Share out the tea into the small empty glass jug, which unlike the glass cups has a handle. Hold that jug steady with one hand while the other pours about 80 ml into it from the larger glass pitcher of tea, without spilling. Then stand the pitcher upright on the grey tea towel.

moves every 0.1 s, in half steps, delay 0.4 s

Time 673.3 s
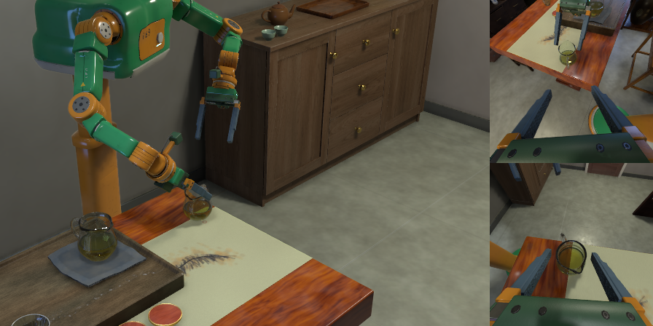C528 R476735644544570556578501438080e412678642 L484719688483571432403500524080e492673780

hold
hold
R500498502498500500460
R500500502498500500460
R500500504500500500460
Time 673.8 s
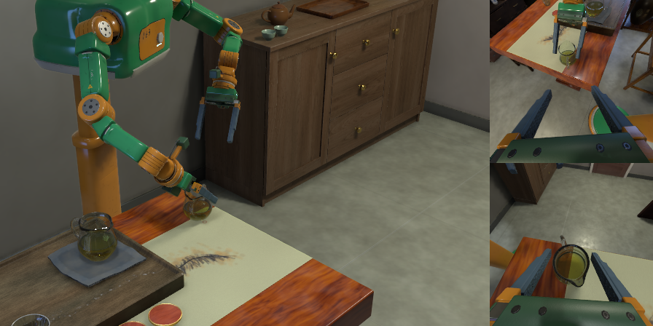C528 R479739647542570557580500440080e417680644 L484719688483571432403500524080e492673780

R500500504500500500490
R500500502500500500490 L500500502
R500500502500500500490
hold
hold
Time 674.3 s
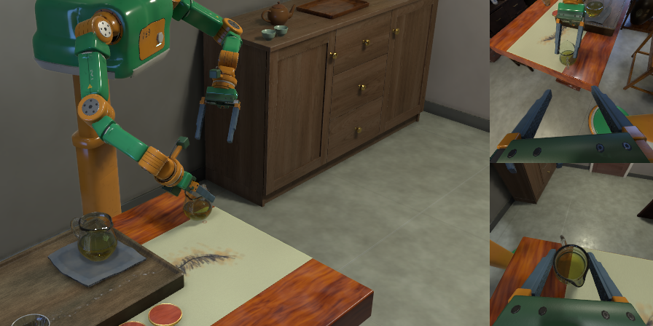C528 R479739647542571557580500440062e416680644 L484719688483571432403500524080e492673780

hold
hold
hold
Re497486490
Re495476482
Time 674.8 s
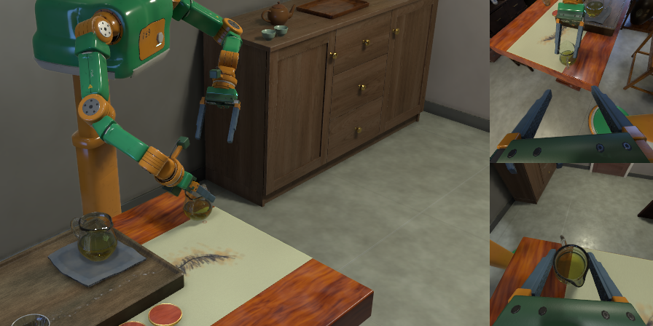C528 R479739647542571557580500440062e417680644 L484719688483571432403500524080e492673780

Re497474482
R498500500e501472484
Re505472484
R500500500498500500500e505476486
Re505478488
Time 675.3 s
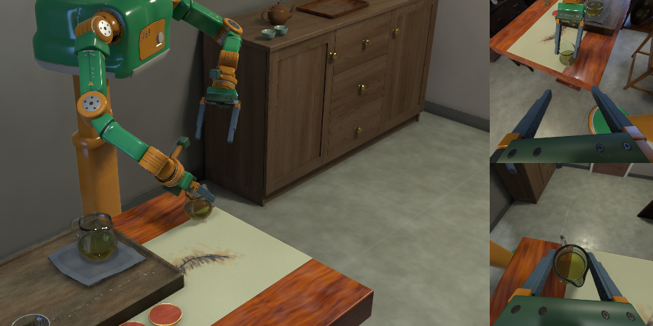C528 R479739648542571557580500440062e416676641 L484719688483571432403500524080e492673780

Re509478489
Re511478491
Re513478493
R498498502e515478493
Re515480493
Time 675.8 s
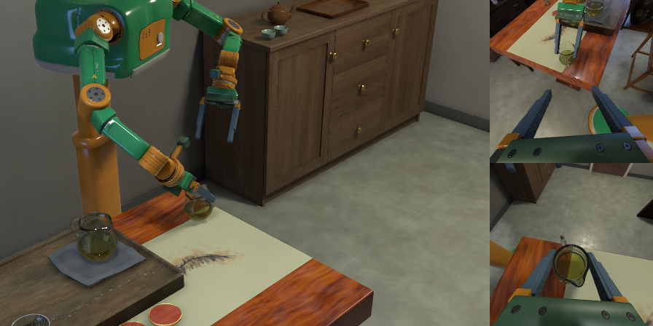C528 R479739647543571557580500440062e417670638 L484719688483571432403500524080e492673780

Re516480495
Re516482495
R498492502
R498482500
R498476494500508498500
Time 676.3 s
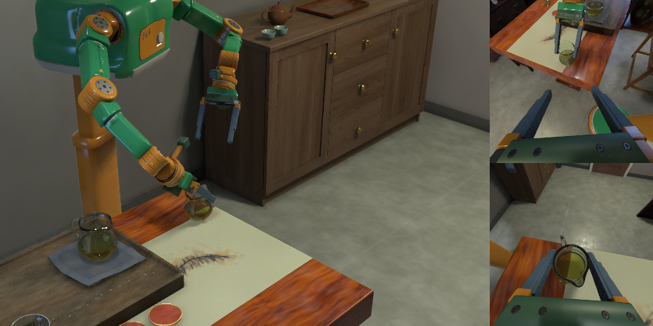C528 R479739647543571557580500439062e420664636 L484719688483571432403500524080e492673780

R501474488500522498500
R501478484500532500500
R501486484500536500500
R501490484500538500500
R503492484500538500500
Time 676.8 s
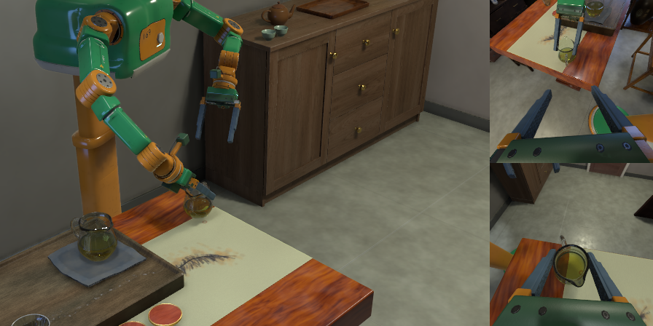C528 R479735645547571553575500434062e417659633 L484719688483571432403500524080e492673780

R501494482500538500500
R501496482500540498500
R501496482500540498500
R499498482500538500500
R499498482502538500500
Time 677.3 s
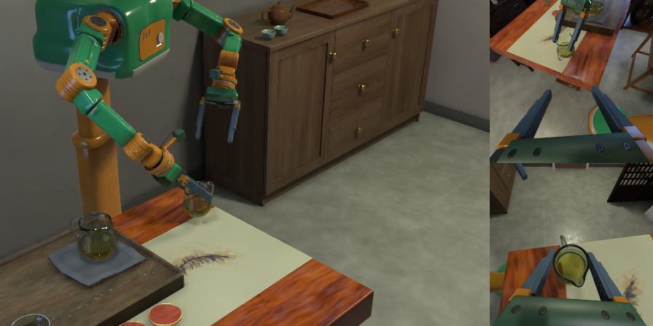C528 R480733640562571534548500412062e408655632 L484719688483571432403500524080e492673780

R499498480500538500500
R499498482500538500500
R499496482500538500500e496502502
R499498480500540500500e496506502
R495500480500538500500
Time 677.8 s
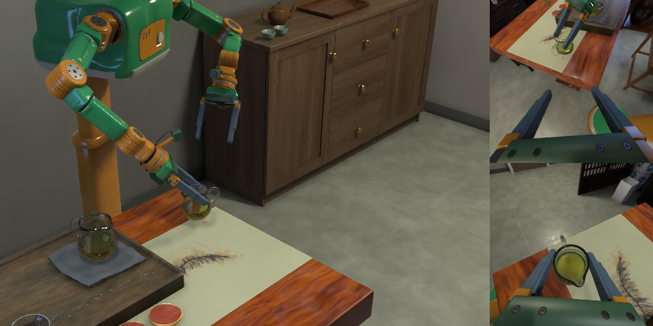C528 R480733635570571513517501402062e404654632 L484719688483571432403500524080e492673780

R499496482500538498500
R499496482500538498500
R497498482500538500500
R497498482500540500500
R497496482500540500500
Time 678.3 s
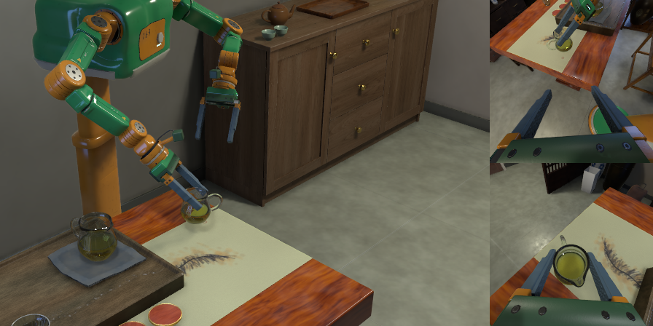C528 R480733629569571487482500402062e403654632 L484719688483571432403500524080e492673780

R495496482500540498500
R495498484500538498500
R495498484500538500500
R495496482500538500500
R495496482500538498500
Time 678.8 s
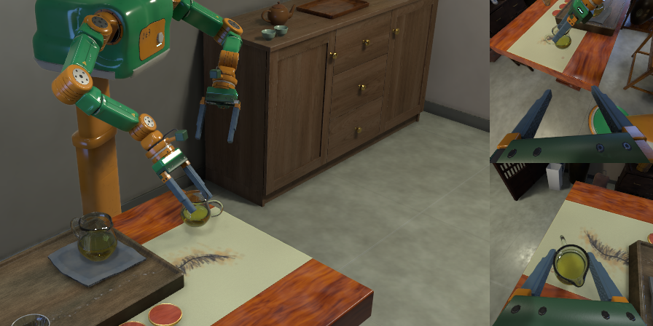C528 R480732623559571461445500416062e408658632 L484719688483571432403500524080e492673780

R495498484498540498500
R495498484498540500500
R495498484500538500500
R495498486500538500500
R493502483500538500500
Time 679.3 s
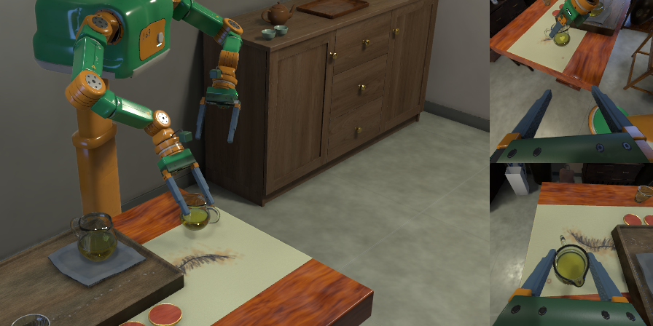C528 R479733618542571443419500441062e416662634 L484719688483571432403500524080e492673780

R493504483500538498500
R495514484500528498500
R497524484500516500500
R497524488
R498512498500502500500
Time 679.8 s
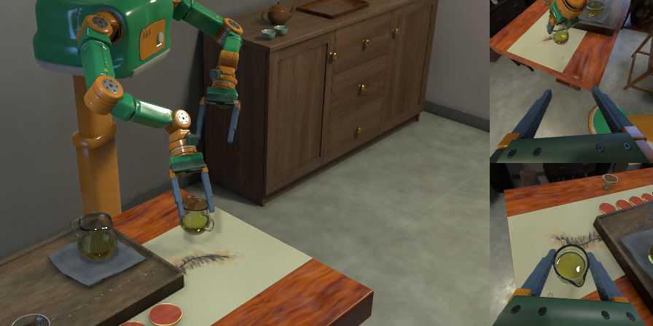C528 R478733613521571433405500470062e423665637 L484719688483571432403500524080e492673780

R498502502
hold
hold
R500500502498500500518
R500498502
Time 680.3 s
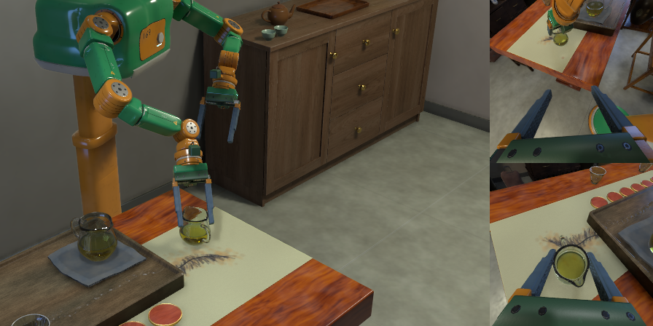C528 R477738610513571431402500481062e428668640 L484719688483571432403500524080e492673780

hold
hold
hold
hold
R498494504
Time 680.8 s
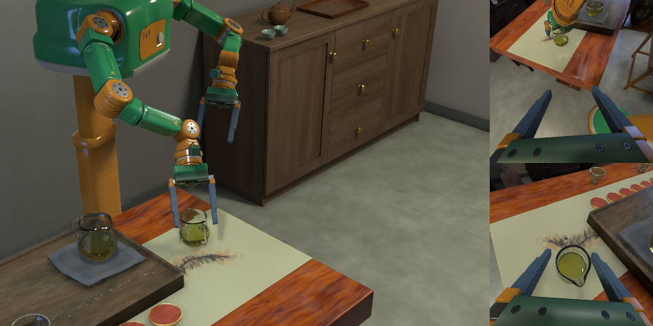C528 R477738610513571431402500481080e428669640 L484719688483571432403500524080e492673780

R497482508
R497464514e497480490
R494438522e493468483
R492416528
R492402528
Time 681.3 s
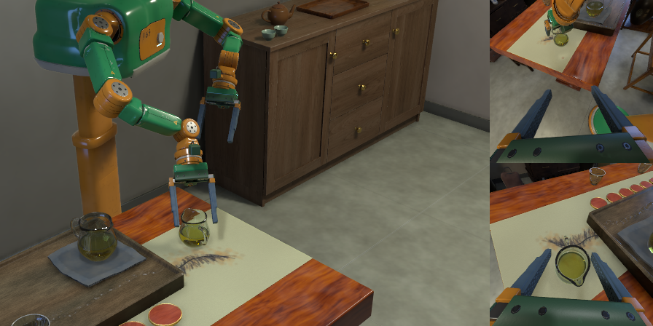C528 R477737610513571431402500481080e428668639 L484719688483571432403500524080e492673780

R494404524
R495422518
R495446512
R498472506
R498490504
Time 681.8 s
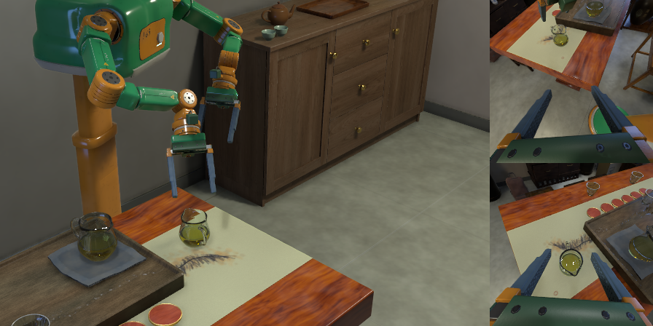C528 R476716616514571431402500480080e425659635 L484719688483571432403500524080e492673780

hold
R500498502
hold
hold
hold
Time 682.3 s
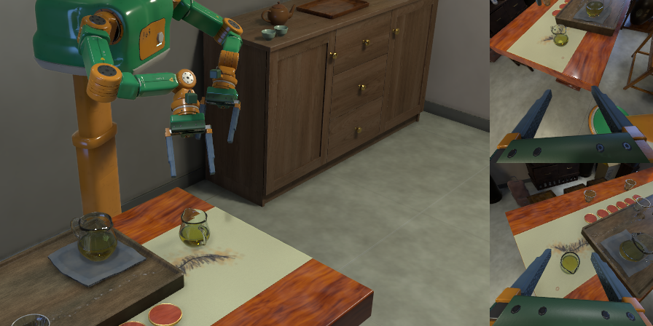C528 R476708618514571431402500480080e425656634 L484719688483571432403500524080e492673780

hold
hold
hold
hold
hold
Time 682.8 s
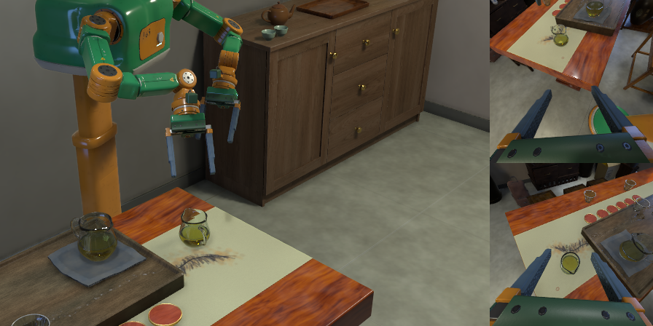C528 R476708618513571431402500481080e425656634 L484719688483571432403500524080e492673780

hold
hold
hold
hold
hold
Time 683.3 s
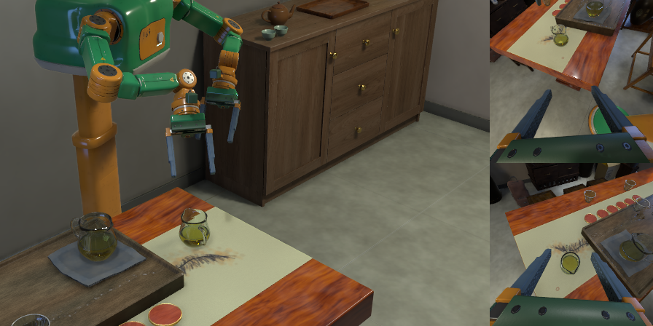C528 R476708618513571431402500481080e425656634 L484719688483571432403500524080e492673780

hold
hold
hold
hold
hold
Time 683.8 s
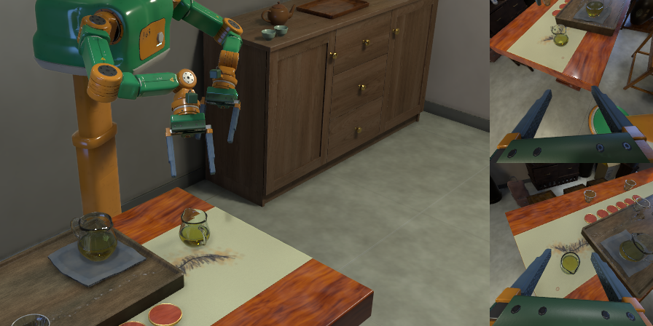C528 R476708618513571431402500481080e425656634 L484719688483571432403500524080e492673780

done
